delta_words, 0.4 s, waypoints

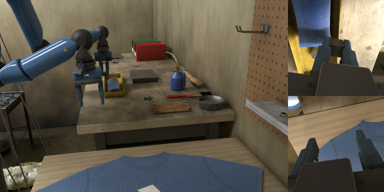R -201 342 922, 5 100 1, 99 -5 14, 66. L -232 377 1471, 0 100 -1, -100 0 1, 21. Base. Camera 450, -1 33 94, 100 3 0

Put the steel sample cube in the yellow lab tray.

R right 0 L right 33 away 91 tipaway 0 close 21 B500500500
